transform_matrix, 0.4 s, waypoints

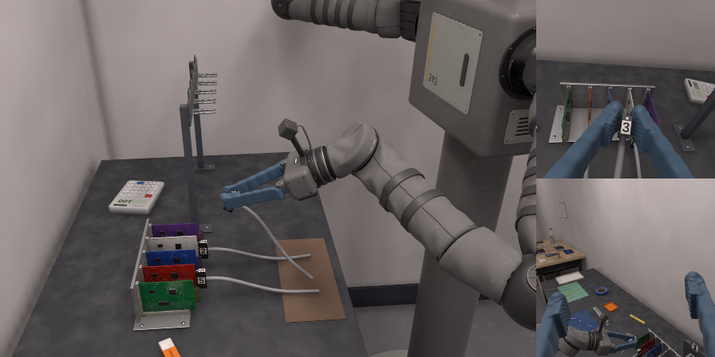R 320 -145 642, 68 73 -7, 73 -67 12, 124. L 573 111 199, 85 -32 -42, -34 -94 1, 9. Camera 684 909 689, -19 -85 -49, -97 23 -1
right matrix: -0.040 0.731 0.681 0.320 0.132 -0.672 0.729 -0.145 0.990 0.119 -0.070 0.642; gripper: 0.124
left matrix: 0.394 -0.345 0.852 0.573 -0.131 -0.939 -0.319 0.111 0.910 0.014 -0.415 0.199; gripper: 0.009

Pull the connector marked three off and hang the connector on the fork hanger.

right matrix: -0.040 0.731 0.682 0.320 0.132 -0.672 0.728 -0.146 0.990 0.119 -0.070 0.642
left matrix: -0.045 -0.413 0.910 0.513 0.028 -0.911 -0.412 -0.028 0.999 0.007 0.053 0.278; gripper: 0.000
